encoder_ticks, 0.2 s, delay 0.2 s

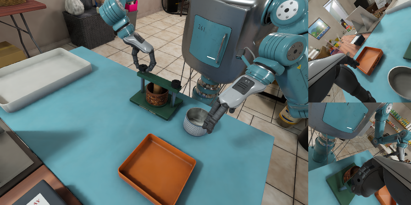R joints 98 24 -93 82 124 -74 -75, 474 -43 156, 0 0 -100, -59 81 1, 29, tips 14 24 124, 21 69 125, 4 69 125. L joints 23 42 4 136 41 -103 28, 446 319 166, 0 0 -100, -100 0 0, 96, tips 15 12 123, 21 -106 124, 4 -106 125. Torso joints 231. Base. Camera 806 447 517, -46 -56 -69, -80 59 6
3166,2326,992,2982,3458,1211,1195,29,14,24,124,21,69,125,4,69,125,2307,2530,2093,3598,2511,882,2361,96,15,12,123,21,-106,124,4,-106,125,231,0,0,2048

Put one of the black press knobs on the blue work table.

3197,2328,980,2990,3476,1211,1205,15,18,43,119,21,55,122,5,62,123,2342,2560,2072,3603,2576,891,2353,96,15,7,124,21,-101,125,4,-101,125,230,0,0,2048
